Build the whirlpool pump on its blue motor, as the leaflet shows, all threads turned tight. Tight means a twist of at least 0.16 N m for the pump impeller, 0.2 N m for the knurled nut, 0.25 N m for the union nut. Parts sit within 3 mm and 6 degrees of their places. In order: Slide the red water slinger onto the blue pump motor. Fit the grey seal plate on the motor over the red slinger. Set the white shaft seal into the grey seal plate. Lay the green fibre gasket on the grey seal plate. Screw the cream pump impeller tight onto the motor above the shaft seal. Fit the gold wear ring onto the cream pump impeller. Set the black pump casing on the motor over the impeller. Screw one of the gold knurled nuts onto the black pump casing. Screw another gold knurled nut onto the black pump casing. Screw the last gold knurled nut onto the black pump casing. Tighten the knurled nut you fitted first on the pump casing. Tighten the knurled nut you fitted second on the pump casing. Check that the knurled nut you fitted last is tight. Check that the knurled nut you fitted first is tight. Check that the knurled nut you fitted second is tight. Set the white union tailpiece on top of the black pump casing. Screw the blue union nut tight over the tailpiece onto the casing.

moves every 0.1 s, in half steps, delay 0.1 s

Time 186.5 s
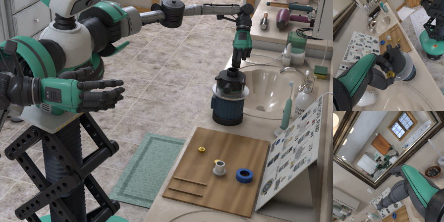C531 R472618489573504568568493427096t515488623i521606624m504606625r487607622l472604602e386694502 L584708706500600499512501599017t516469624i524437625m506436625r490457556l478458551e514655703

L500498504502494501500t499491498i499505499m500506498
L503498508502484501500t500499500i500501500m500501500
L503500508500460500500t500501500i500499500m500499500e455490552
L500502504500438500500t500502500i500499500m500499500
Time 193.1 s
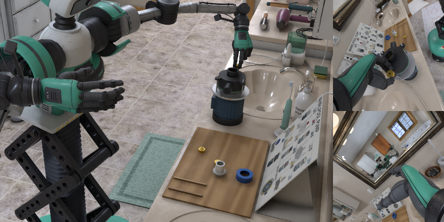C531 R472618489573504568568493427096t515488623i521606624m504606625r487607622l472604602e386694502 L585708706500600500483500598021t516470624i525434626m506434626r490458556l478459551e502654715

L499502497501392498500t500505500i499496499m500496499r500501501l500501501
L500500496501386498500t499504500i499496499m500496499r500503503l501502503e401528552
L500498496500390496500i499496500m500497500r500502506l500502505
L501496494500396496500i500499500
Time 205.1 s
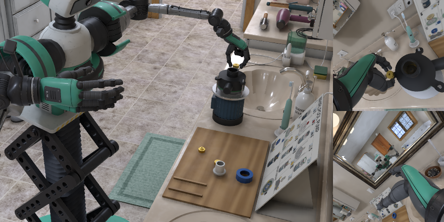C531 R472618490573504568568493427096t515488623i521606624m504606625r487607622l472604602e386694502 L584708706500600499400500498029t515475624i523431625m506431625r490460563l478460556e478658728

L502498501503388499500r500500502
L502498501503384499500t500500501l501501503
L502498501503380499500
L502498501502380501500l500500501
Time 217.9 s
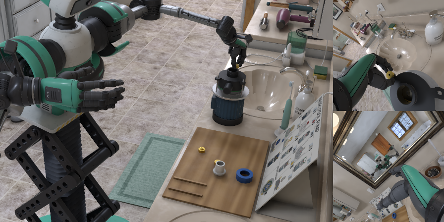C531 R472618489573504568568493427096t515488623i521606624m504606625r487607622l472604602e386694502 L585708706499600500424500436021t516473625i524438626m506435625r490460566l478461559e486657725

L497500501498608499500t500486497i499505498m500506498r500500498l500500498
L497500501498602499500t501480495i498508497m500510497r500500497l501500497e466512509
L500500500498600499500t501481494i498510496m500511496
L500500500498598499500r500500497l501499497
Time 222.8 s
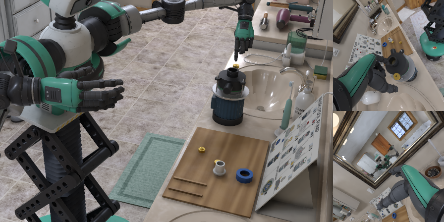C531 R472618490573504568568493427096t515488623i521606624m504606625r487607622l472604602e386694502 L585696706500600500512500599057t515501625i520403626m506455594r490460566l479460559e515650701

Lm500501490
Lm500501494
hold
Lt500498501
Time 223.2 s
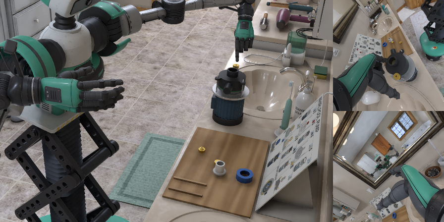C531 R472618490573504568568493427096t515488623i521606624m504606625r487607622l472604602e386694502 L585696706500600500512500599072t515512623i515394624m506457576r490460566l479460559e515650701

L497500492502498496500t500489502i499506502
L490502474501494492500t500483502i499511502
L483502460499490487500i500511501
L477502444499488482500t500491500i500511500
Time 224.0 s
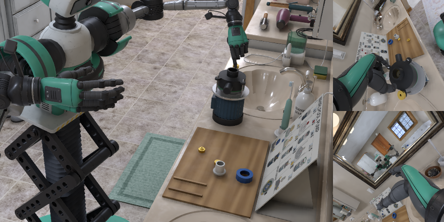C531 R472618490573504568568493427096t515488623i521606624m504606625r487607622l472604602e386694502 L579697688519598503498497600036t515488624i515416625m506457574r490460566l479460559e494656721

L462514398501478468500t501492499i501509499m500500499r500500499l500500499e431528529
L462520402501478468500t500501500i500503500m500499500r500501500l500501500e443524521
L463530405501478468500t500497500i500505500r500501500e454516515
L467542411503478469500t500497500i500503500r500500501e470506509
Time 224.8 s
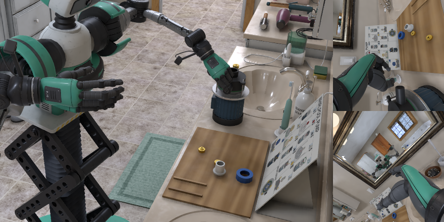C531 R472618490573504568568493427096t515488623i521606624m504606625r487607622l472604602e386694502 L566713651555580523464498593016t515475623i516431624m506457573r490460565l479461559e480660727

L461568435511480474500t499505501i499495501
L459568434514480473500
L458568431515478472500e630490417
L455570428516478470500t500501500e644516382
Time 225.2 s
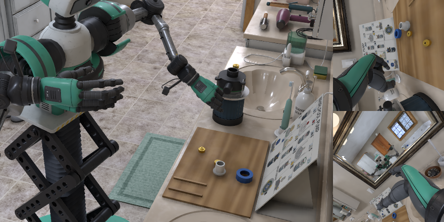C531 R472618490573504568568493427096t515488623i521606624m504606625r487607622l472604602e386694502 L560725640563568536452497588023t515480624i515427625m506456574r490460566l479461559e492659722

L452574426515478472500e633546355
L453572429515478472500e609564341
L457574439515480476500e573576344
L463576449513484481500e539578366
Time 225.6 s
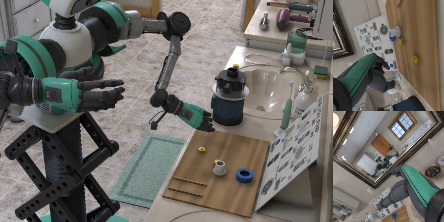C531 R472618490573504568568493427096t515488623i521606624m504606625r487607622l472604602e386693502 L550741625568549554438500578024t515480624i515427625m506456574r490460566l479461559e521670687

L478566471507490488500e514560414
L490548489e501536457
L498524499
hold
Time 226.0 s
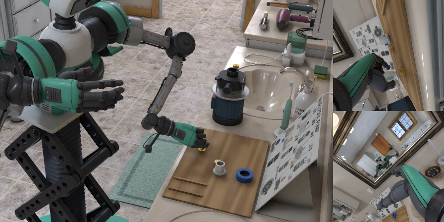C531 R472618489573504568568493427096t515488623i521606624m504606625r487607622l472604602e386694502 L546751621568543559434500575024t515480624i515427625m506456574r490460566l479461559e523678676

L502500501
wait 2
L500502500
L497516501
L497530501
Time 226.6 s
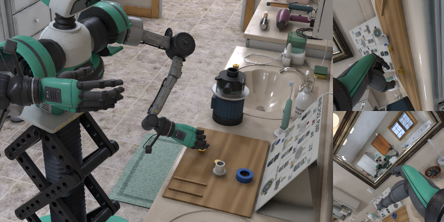C531 R472618490573504568568493427096t515488623i521606624m504606625r487607622l472604602e386694502 L547751621568544559434500575024t515480624i515427625m506456574r490460566l479461559e523679675

L497536501
L497534501
L499528502
L500520500
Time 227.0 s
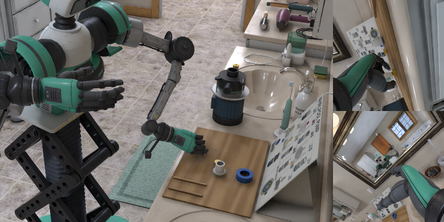C531 R472618490573504568568493427096t515488623i521606624m504606625r487607622l472604602e386694502 L546759622568544559434500575024t515480624i515427625m506456574r490460566l479461559e522683673

L500510500
hold
hold
hold
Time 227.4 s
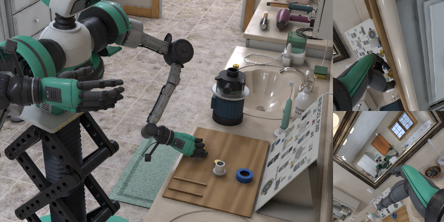C531 R472618490573504568568493427096t515488623i521606624m504606625r487607622l472604602e386694502 L546761622568544559434500575024t515480624i515427625m506456574r490460566l479461559e521684672

Lt500495500i500505500
hold
Lt500495500i500505500
Lt500496500i500505500
Lt500496500i500505500
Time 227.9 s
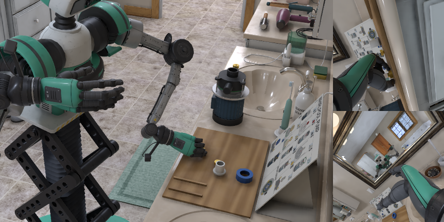C531 R472618490573504568568493427096t515488623i521606624m504606625r487607622l472604602e386694502 L546761622568544559434500575016t515475624i515431625m506456574r490460566l479461559e521684672

Lt500496500i500505500
Lt500496500i500506500
Lt500499500i500502500
Lt501493498i501508497m500500499r500500499l500500499
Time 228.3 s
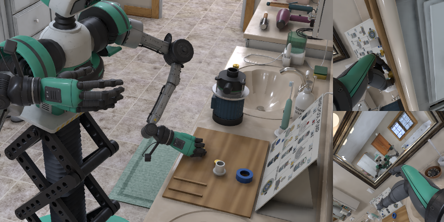C531 R472618490573504568568493427096t515488623i521606624m504606625r487607622l472604602e386694502 L546761622568544559434500575012t515473625i515435626m506456574r490460566l479461559e521684672

Lt501486496i502514495m500500497r500500497l500500497
Lt502482495i503517494l501500497
Li502515495m500500497r500500497
L500496500i502515495m500500497r500500497l501499498
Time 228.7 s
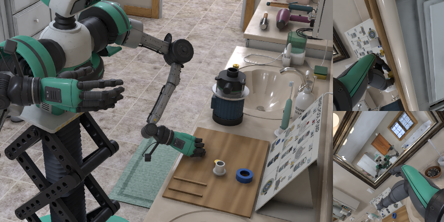C531 R472618490573504568568493427096t515488623i521606624m504606625r487607622l472604602e386694502 L546761622568544559434500575010t515472624i516438625m506456571r490460563l479461557e521684672

L500488500497500503500m500500497l500500498
L500480500492500508500m500500497r500500497l500500498
L501480503488500512500m500500497r500500497l500500498
L503482503485500520500e502468536
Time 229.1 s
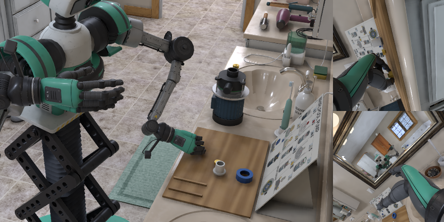C531 R472618490573504568568493427096t515488623i521606624m504606625r487607622l472604602e386694502 L546758622566550557434501575010t515472624i515438625m506456567r490460559l479460554e522681676

L503486503480500526500m500500497r500499497l500499498e500462546
L503486503475500528500
L503488503474500530500
L503488503474500530500m500499498r499499499l500499499
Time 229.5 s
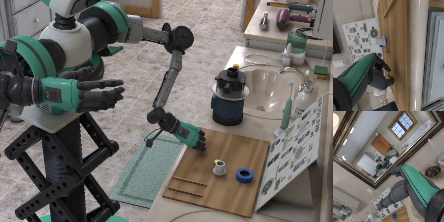C531 R472618490573504568568493427096t515488623i521606624m504606625r487607622l472604602e386694502 L546756622555569547434500576010t515472624i515438625m507456564r490459557l479459552e521674687

L503492503474500530500
L505494504473500532500
L505494504473500532500t501482494r500498499
L505494504474500530500
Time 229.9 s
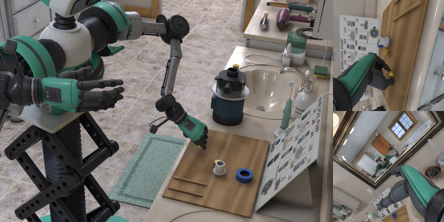C531 R472618490573504568568493427096t515488623i521606624m504606625r487607622l472604602e386694502 L547755622540585534434500576010t515472624i515438625m507455563r490458556l478458551e517669695

L504498506474500530500
L506498507474500530500
L507498505474500530500
L505498504473500532500
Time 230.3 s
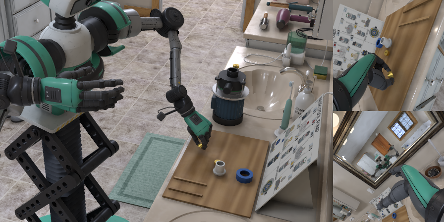C531 R472618490573504568568493427096t515488623i521606624m504606625r487607622l472604602e386694502 L547755622518597515435500576010t514471624i515437625m507455563r490457556l478458551e511664706

L505500504473500532500
L505500504474500530500
L504500506476500531500
L504500506476500529500
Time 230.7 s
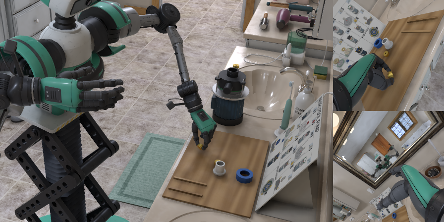C531 R472618490573504568568493427096t515488623i521606624m504606625r487607622l472604602e386694502 L547755622499600499435500576010t514471624i515437625m507455563r490457556l478458551e508663709

L507500505478500525500e503486499
L505502504479500523500e507488494
L503502503481500522500t503483495
L503504503484498521500
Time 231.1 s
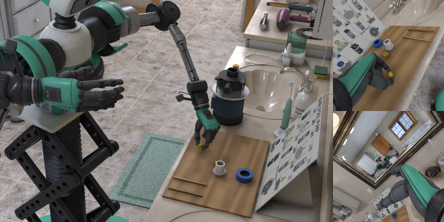C531 R472618490573504568568493427096t515488623i521606624m504606625r487607622l472604602e386694502 L547756623480596482435500576010t514471624i515437625m507455563r490457556l478458551e508660709

L504500502483498519500
L501500503486500518500
L499500502487500514500
L500498500492500509500
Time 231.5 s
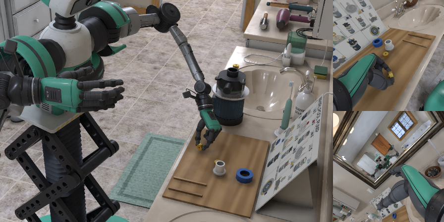C531 R472618490573504568568493427096t515488623i521606624m504606625r487607622l472604602e386694502 L548756623470592474434500575010t515471624i515437625m507455563r490457556l478458551e508662709

hold
hold
L498500499
hold
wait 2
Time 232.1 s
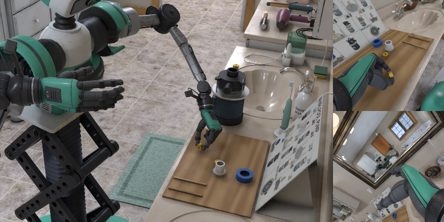C531 R472618490573504568568493427096t515488623i521606624m504606625r487607622l472604602e386694502 L547756623467590471434500575010t515471624i515437625m507455563r490457556l478458551e508663709

hold
L498498499
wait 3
L500504500
L500510500
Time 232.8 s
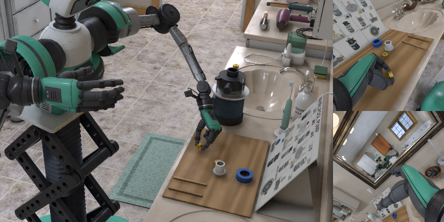C531 R472618490573504568568493427096t515488623i521606624m504606625r487607622l472604602e386694502 L547756623467590471434500575010t515471624i515437625m507455563r490457556l478458551e508663709

L500512500
L500510500
hold
hold
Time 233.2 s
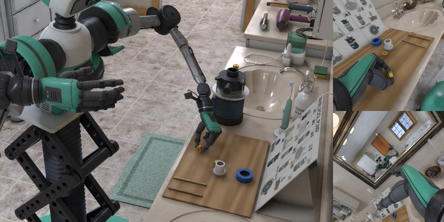C531 R472618490573504568568493427096t515488623i521606624m504606625r487607622l472604602e386694502 L547758623467590471434500575010t515471624i515437625m507455563r490457556l478458551e508664708

hold
Lt501491498i501508498
Lt500501500i500501500
Li500499500
Lt500501500i500498500
Lt500501500i500498500
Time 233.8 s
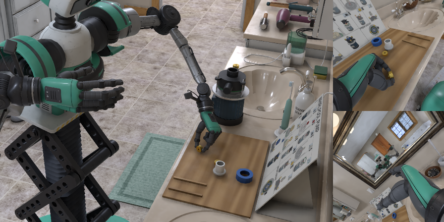C531 R472618490573504568568493427096t515488623i521606624m504606625r487607622l472604602e386694502 L547758623467590471434500575013t515473624i515436625m507455563r490457556l478458551e508664708

Lt500502500i500497500
Lt500509500i500492500m500502503r500502504l500500502
Lt500507500i500492500m500502507l500501503
Lm500502508r500502507l501503504
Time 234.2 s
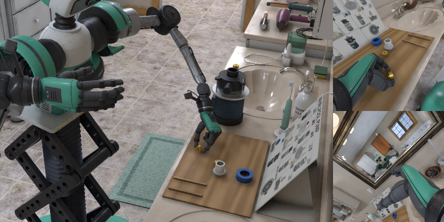C531 R472618490573504568568493427096t515488623i521606624m504606625r487607622l472604602e386694502 L547758623467590471434500575022t515480624i515428625m507457566r490458559l478459553e508664708

Lm500500506r500500504l501502505
Li500499500m500499505r500500504l500500503
Lr500500502l500500503
L500500500502500496500r500500502
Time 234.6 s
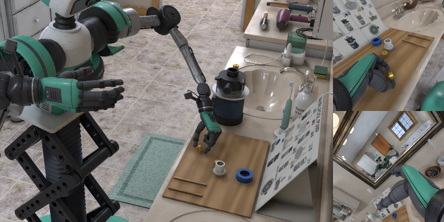C531 R472618490573504568568493427096t515488623i521606624m504606625r487607622l472604602e386694502 L547758623467590471434500575025t515481624i515426625m507457573r490459563l478460557e508664708

L498500499506500492500r500500502
L496500500512500488500l501500501
L496496498514500484500r500501501
L496496498514500484500l500500501e506482496
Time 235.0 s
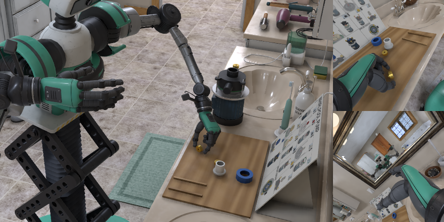C531 R472618490573504568568493427096t515488623i521606624m504606625r487607622l472604602e386694502 L547758623473593476434500575025t515481624i515426625m507456574r490459566l479461559e509663708

L495496498514500484500
L495498498516500483500
L495498496517500481500
L495498496519498478500
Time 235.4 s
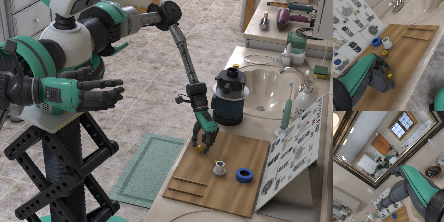C531 R472618490573504568568493427096t515488623i521606624m504606625r487607622l472604602e386694502 L546758623484598486434500575025t515481624i515426625m507456574r490460566l478461560e509660708

L495498496520498474500
L495498496524498471500
L495498496524500469500
L493498495524500469500
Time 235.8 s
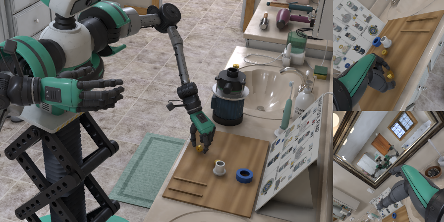C531 R472618490573504568568493427096t515488623i521606624m504606625r487607622l472604602e386694502 L546758623502600501433500575025t515481624i515426625m507456574r490460566l478461560e509662708

L493498495524498471500
L494498493524498471500
L493500495525500472500
L493502495526500470500
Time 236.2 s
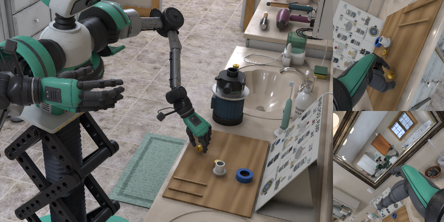C531 R472618490573504568568493427096t515488623i521606624m504606625r487607622l472604602e386694502 L545757622522596518433502574025t515481624i515426625m507456574r490460566l478461560e512665705

L493504497526500470500
L495506496525500472500
L495506496525500472500
L495506496525500472500
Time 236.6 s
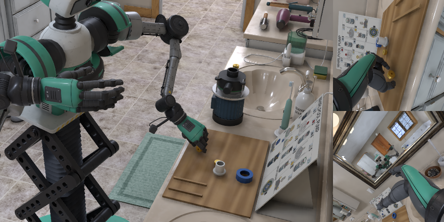C531 R472618490573504568568493427096t515488623i521606624m504606625r487607622l472604602e386694502 L545758622540585535433502574025t515481624i515426625m507456574r490460566l478461560e516670697

L495506496525500472500e521528442
L495506496525500472500
L495506496526500470500
L495506498525500472500
